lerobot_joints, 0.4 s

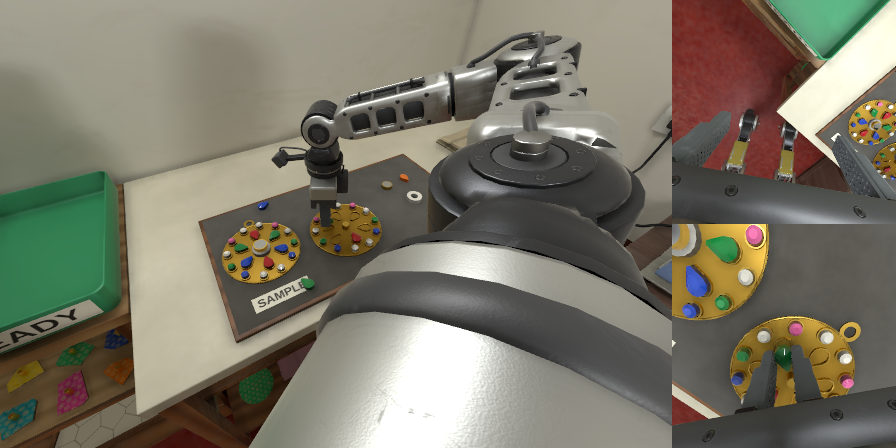R joints 77 92 -96 112 83 -72 -9, 322 -443 827, 0 0 -100, 49 -87 0, 17. L joints 110 6 -87 70 -73 102 -114, 462 -13 1089, 0 0 -100, 0 -100 0, 110. Torso joints 375. Base. Head -60 45. Camera 81 -70 1250, 35 -61 -71, -87 -50 0
{"right_j1.pos": 77.1, "right_j2.pos": 92.2, "right_j3.pos": -95.9, "right_j4.pos": 111.7, "right_j5.pos": 83.4, "right_j6.pos": -72.4, "right_j7.pos": -9.1, "right_grip.pos": 16, "left_j1.pos": 110.1, "left_j2.pos": 6.3, "left_j3.pos": -86.5, "left_j4.pos": 69.6, "left_j5.pos": -72.9, "left_j6.pos": 102.0, "left_j7.pos": -114.3, "left_grip.pos": 100, "t1.pos": 374.9, "forward.pos": 0.0, "left.pos": 0.0, "turn_left.pos": 0.0, "pan.pos": -60.0, "tilt.pos": 45.1}

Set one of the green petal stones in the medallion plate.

{"right_j1.pos": 76.0, "right_j2.pos": 91.5, "right_j3.pos": -96.7, "right_j4.pos": 110.7, "right_j5.pos": 82.7, "right_j6.pos": -70.5, "right_j7.pos": -8.5, "right_grip.pos": 0, "left_j1.pos": 110.1, "left_j2.pos": 6.3, "left_j3.pos": -86.5, "left_j4.pos": 69.5, "left_j5.pos": -72.9, "left_j6.pos": 102.0, "left_j7.pos": -114.3, "left_grip.pos": 100, "t1.pos": 374.9, "forward.pos": 0.0, "left.pos": 0.0, "turn_left.pos": 0.0, "pan.pos": -59.9, "tilt.pos": 45.1}
